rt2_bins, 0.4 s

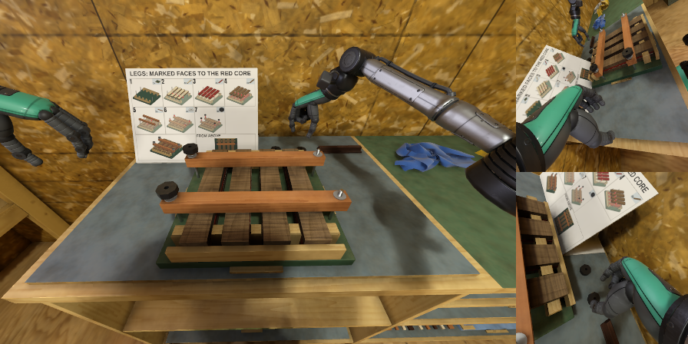R 709 -139 497, -1 1 -100, 72 69 0, 28, tips 15 17 124, 15 76 126, 7 44 74, -10 40 66, -21 40 59. L 474 390 558, 0 0 -100, -44 90 0, 55, tips 15 -12 124, 21 -82 126, 4 -81 125, -13 -82 122, -28 -84 109. Base. Head 0 26. Camera 190 0 742, 78 0 -63, 0 -100 0

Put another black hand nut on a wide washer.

0 145 122 93 129 128 141 180 128 128 128 128 128 128 128 128 128 128 128 128 128 128 128 128 128 128 128 128 128 110 128 128 128 128 128 128 128 128 128 128 128 128 128 128 128 128 128 128 128 128
